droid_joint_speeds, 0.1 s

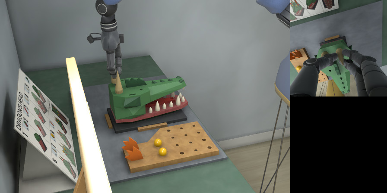R joints 128 20 -132 90 -68 36 -107, 840 -163 226, -3 -5 -100, -18 -98 6, 6, tips 0 -13 176, 15 19 178, -15 11 178. Torso joints 635. Base. Camera 870 1090 809, -10 -87 -49, -99 13 -3

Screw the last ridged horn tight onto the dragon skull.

[-0.02, 0.00, 0.00, 0.01, 0.02, -0.03, 0.02, 1.00, 0.000, 0.000, 0.000, 0.000, 0.000, 0.000, 0.000, 0.000, 0.000, 0.000, 0.000, 0.000, 0.00]
